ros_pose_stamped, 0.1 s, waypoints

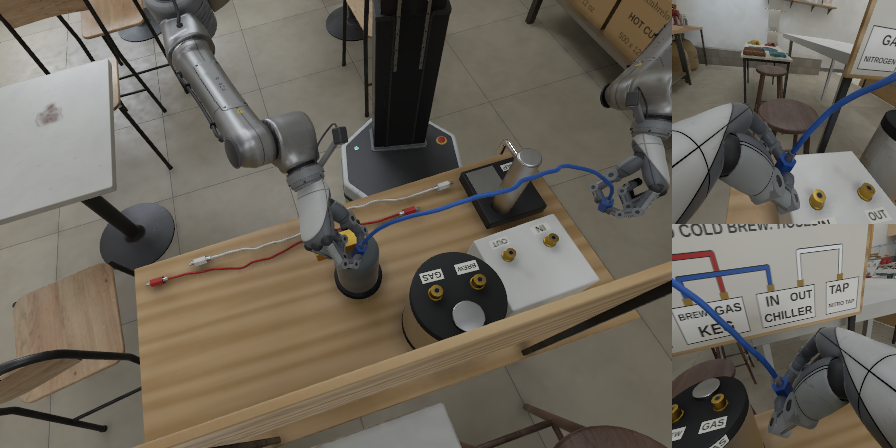R 782 -224 310, 31 63 -71, 94 -31 14, 4, tips 17 37 121, 19 65 122, 7 49 68, -11 47 60. L 689 256 230, 27 -61 -74, -93 -36 -5, 5, tips 17 -36 122, 19 -66 123, 7 -49 68, -11 -47 60. Base. Camera 1041 -232 917, -46 -5 -88, 5 100 -8
right_pose: {position: {x: 0.7824, y: -0.2239, z: 0.3098}, orientation: {x: -0.735, y: -0.562, z: -0.340, w: 0.166}}
right_gripper: {position: 0.0042}
right_thumb: {thumb_x: 0.0175, thumb_y: 0.0366, thumb_z: 0.1214}
right_index: {index_x: 0.0186, index_y: 0.0654, index_z: 0.1221}
right_middle: {middle_x: 0.0068, middle_y: 0.0487, middle_z: 0.0676}
right_ring: {ring_x: -0.0108, ring_y: 0.0470, ring_z: 0.0601}
left_pose: {position: {x: 0.6894, y: 0.2560, z: 0.2301}, orientation: {x: 0.763, y: -0.537, z: 0.309, w: 0.184}}
left_gripper: {position: 0.0049}
left_thumb: {thumb_x: 0.0174, thumb_y: -0.0363, thumb_z: 0.1219}
left_index: {index_x: 0.0186, index_y: -0.0663, index_z: 0.1228}
left_middle: {middle_x: 0.0068, middle_y: -0.0486, middle_z: 0.0677}
left_ring: {ring_x: -0.0109, ring_y: -0.0466, ring_z: 0.0596}
base: {forward: 0.0000, left: 0.0000, turn_left: 0.000}

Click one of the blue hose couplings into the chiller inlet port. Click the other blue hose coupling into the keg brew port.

right_pose: {position: {x: 0.8180, y: -0.1355, z: 0.3105}, orientation: {x: -0.723, y: -0.538, z: -0.374, w: 0.219}}
right_gripper: {position: 0.0000}
right_thumb: {thumb_x: 0.0213, thumb_y: 0.0669, thumb_z: 0.1059}
right_index: {index_x: 0.0245, index_y: 0.0381, index_z: 0.1052}
right_middle: {middle_x: 0.0068, middle_y: 0.0481, middle_z: 0.0678}
right_ring: {ring_x: -0.0108, ring_y: 0.0463, ring_z: 0.0604}
left_pose: {position: {x: 0.7144, y: 0.2319, z: 0.2200}, orientation: {x: 0.761, y: -0.493, z: 0.361, w: 0.218}}
left_gripper: {position: 0.0000}
left_thumb: {thumb_x: 0.0184, thumb_y: -0.0504, thumb_z: 0.1168}
left_index: {index_x: 0.0208, index_y: -0.0533, index_z: 0.1170}
left_middle: {middle_x: 0.0068, middle_y: -0.0486, middle_z: 0.0678}
left_ring: {ring_x: -0.0109, ring_y: -0.0475, ring_z: 0.0597}
base: {forward: -0.0001, left: 0.0007, turn_left: 0.000}
